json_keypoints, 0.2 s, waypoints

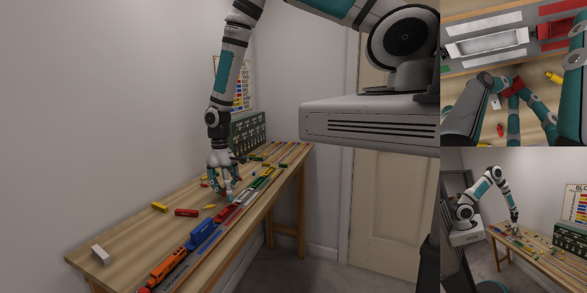R 477 194 37, -5 5 -100, 70 71 0, 15, tips 0 -16 146, 108 -35 134, 8 12 147, -9 12 146, -105 -34 136. Base. Camera -109 619 370, 78 -57 -24, -60 -79 -9
{"arm": {"points": [482.7, 188.1, 156.7, 464.6, 181.6, 37.0, 489.0, 206.3, 37.0], "thumb": [0.0, -16.5, 146.5], "index": [108.2, -34.9, 133.6], "middle": [8.2, 11.7, 146.9], "ring": [-9.0, 12.3, 146.4], "little": [-105.1, -34.2, 136.0]}, "base": [0.0, 0.0, 0.000]}

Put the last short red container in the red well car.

{"arm": {"points": [453.7, 201.9, 181.3, 440.4, 202.1, 61.7, 456.4, 214.7, 61.6], "thumb": [0.0, -14.1, 145.0], "index": [108.5, -34.9, 133.4], "middle": [7.4, 9.1, 145.4], "ring": [-8.2, 10.5, 145.6], "little": [-109.6, -35.5, 131.6]}, "base": [0.0, -0.1, 0.000]}
